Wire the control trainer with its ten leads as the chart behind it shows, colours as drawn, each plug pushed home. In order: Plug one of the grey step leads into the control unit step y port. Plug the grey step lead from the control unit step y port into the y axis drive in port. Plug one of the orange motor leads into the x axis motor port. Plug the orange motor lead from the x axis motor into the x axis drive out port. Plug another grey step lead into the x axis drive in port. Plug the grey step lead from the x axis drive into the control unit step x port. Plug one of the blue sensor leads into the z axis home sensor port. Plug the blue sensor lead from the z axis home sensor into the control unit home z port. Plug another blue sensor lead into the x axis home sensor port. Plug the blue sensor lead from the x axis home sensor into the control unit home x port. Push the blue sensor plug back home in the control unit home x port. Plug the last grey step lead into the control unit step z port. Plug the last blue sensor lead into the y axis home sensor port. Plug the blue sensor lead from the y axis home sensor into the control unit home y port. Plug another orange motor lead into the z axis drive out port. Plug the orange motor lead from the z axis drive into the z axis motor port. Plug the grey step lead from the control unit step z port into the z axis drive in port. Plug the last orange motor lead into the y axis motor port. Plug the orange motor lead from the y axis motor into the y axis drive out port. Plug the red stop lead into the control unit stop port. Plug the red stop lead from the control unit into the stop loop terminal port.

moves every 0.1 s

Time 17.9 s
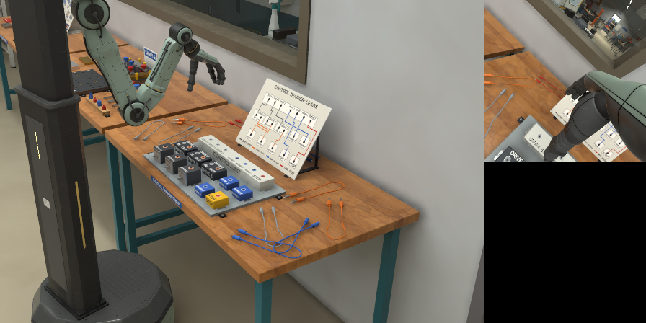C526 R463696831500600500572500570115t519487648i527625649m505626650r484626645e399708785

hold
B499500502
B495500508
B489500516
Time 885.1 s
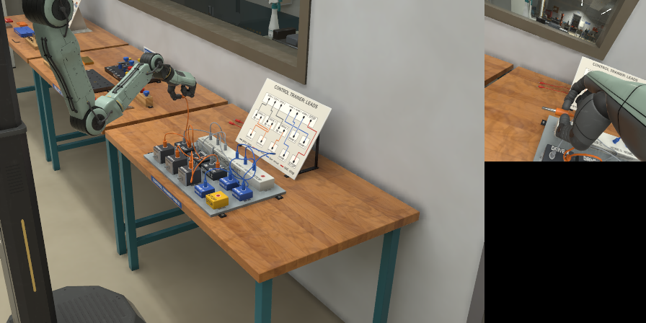C526 R444710825500595531588485545001t522540629i527567631m508555576r486551567e372692724

R512497477486495490500t503515492i501486491
R511498479486494489500t503516492i501485491
R511499480486494489500t502515492i502486491
R510499481487494489500t501511495i502490494m500500499r500501499
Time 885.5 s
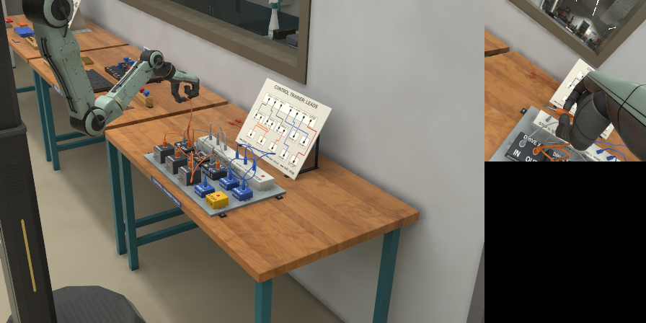C526 R450709814515598512581481556001t523540629i525567631m508555576r486551567e372692724

R509500482487495489500t501508497i501493496
R509501483487495489500
R509501484487494489500m500500501
R509502484487494489500t501508496
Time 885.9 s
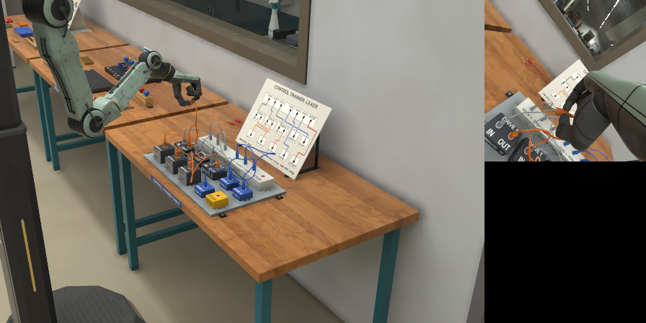C526 R455709806531595495572480567001t523540629i525567631m508555575r486552567e371693722

R508503484487495489500
R507503484487495489500
R507504485487494490500
R507505486487494490500
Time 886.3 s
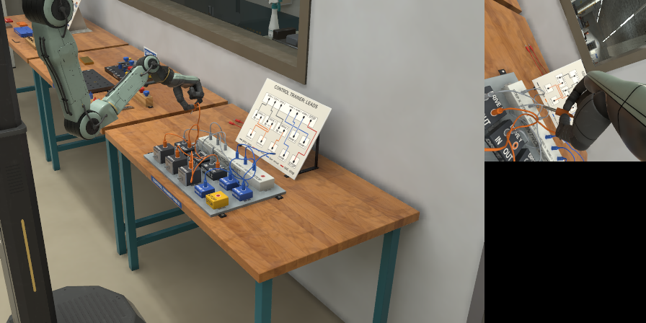C526 R459710798547586480563483576001t523540629i525567631m508555576r486552567e368694719

R507506486487495489500
R507506486487495488500
R506507486487494489500
R506509487487494490500
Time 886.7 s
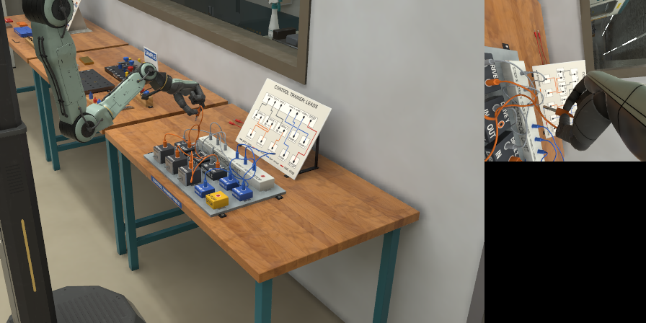C526 R463712792563572469553489584001t523540629i525567631m508555576r486552567e365695715

R506512488487495490500
R506516488488495490500
R505520490490495491500
R503525492492496493500
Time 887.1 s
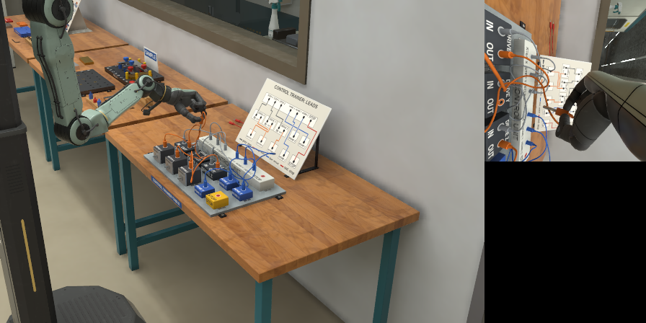C526 R466718786575555463546497589001t523540629i525567631m508555576r486552567e362695710

R502529495495498496500r500499501
R501531497498499498500
R501528499499499499500
R500523500
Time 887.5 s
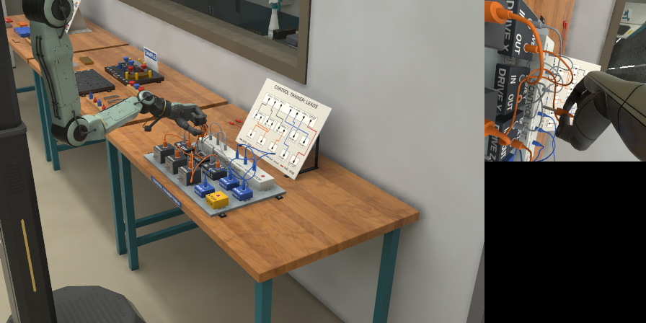C526 R467731785578550462544500590001t523540629i525567631m508555576r486551567e361695709

R500515500
R499509500i502491496
hold
R500501500
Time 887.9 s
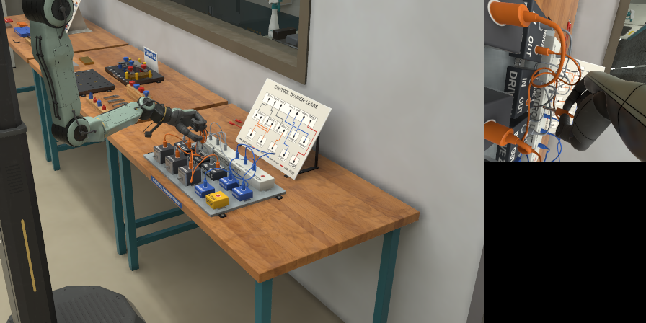C526 R467735785578550462543500590001t523540629i525567631m508555576r486551567e361695709

R500501500
Rt501509496
hold
hold
R500502500500500499500
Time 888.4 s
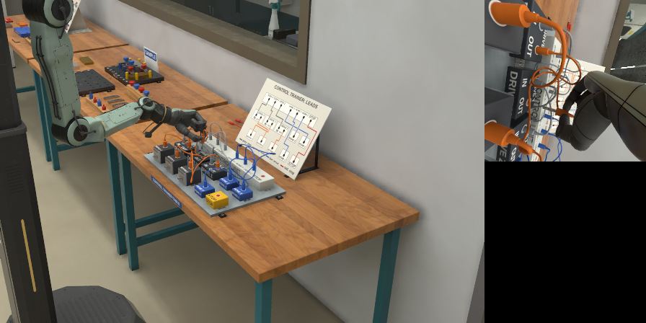C526 R467736785578550462543500590001t523540629i525566632m508555576r486551567e361695709

R500506500500500497500
R500510500501500495500
R499513499501500494500t501510496i501491495
R499514500501500494500t501512495i502489494
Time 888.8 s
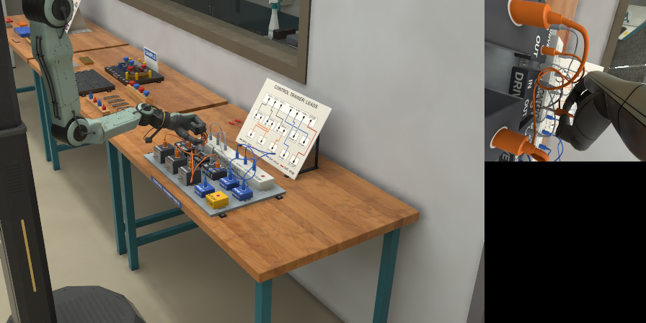C526 R467739785581546463544496590001t523540629i525566632m508555576r486551567e360695708

R499513500501500495500t501513494i502488493
R500510501t501515493i502486492
R500507500500499499500t502516492i502484490
R500505500t502518491i503483489
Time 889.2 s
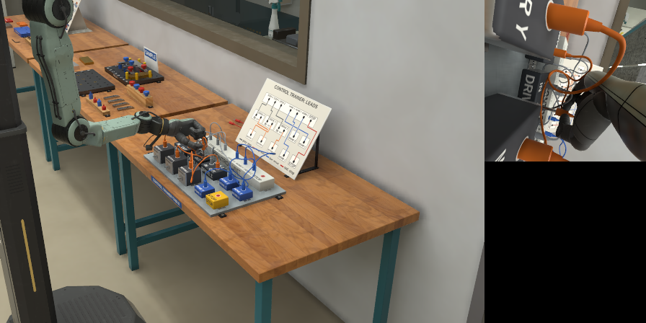C526 R467744785583542464543493590001t522540629i525567632m508555576r486551567e361695709

R499504500t502516492i503485491
R499504501t502517492i504484490
R500504500t502516492i503485491
R500504500t502514493i503487492
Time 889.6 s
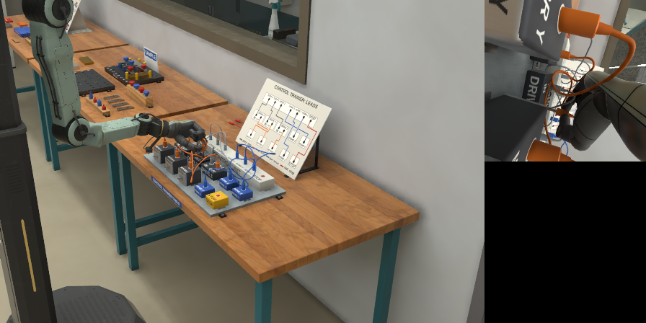C526 R467745785583542464543493590001t522540629i524567632m508555576r486551567e361695709

R500503500t502516493i503485491
Rt501514494i501486492
Rt501516492i500485490
Rt502517491i502483489
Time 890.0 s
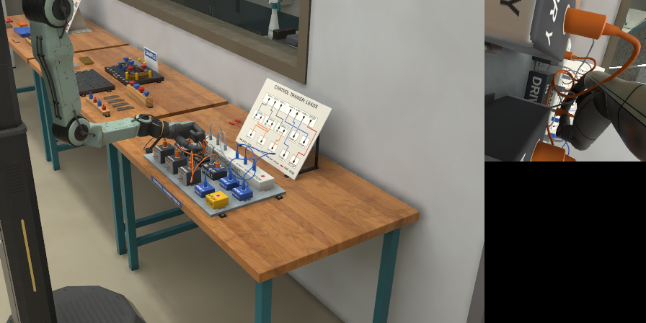C526 R467746785583542464543493590001t522541629i526567632m508555576r486551567e361695709

Rt502518491i502482489
hold
R501501500t502514493i503486492
R500502500t501510495i501490494m500500499r500501499
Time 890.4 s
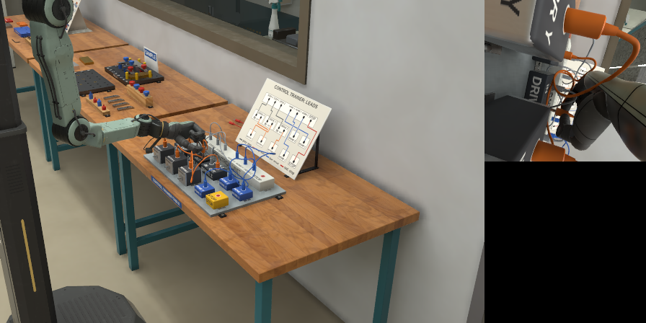C526 R467746785583542464543493590001t522541629i525567632m508555576r486551567e361695709

R499502500t501509496
R499503501i502490495
R500505501
R500506500t501511495i502490494m500500501r500499501
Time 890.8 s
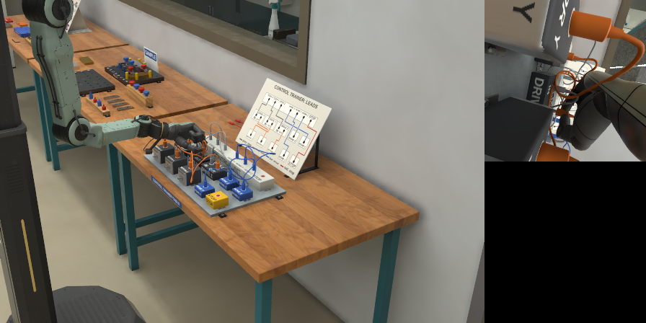C526 R466747785583542464543493590001t521540629i524567632m508555575r486552567e361695710

R500506499t502512494i502488493
R500506499t503514494i503486492
Rt503515493i503485491
Rt503517492i504483490
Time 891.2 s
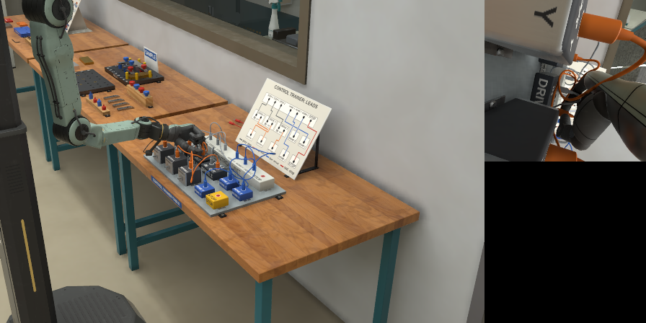C526 R466749785583542464543493590001t522541629i526567632m508555576r486551567e361695710

R500502500t502518490i502482488
hold
hold
R500502500500501501500
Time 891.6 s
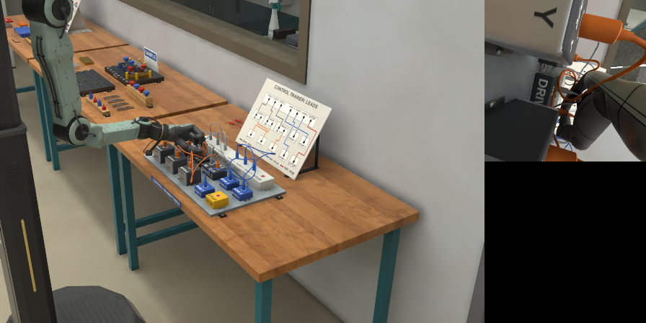C526 R466749785583542464543493590001t522541629i526567632m508555576r486551567e361695710

R500501500501501503500
R500501499502500506500
R501501499503500508500
R500502499502500507500
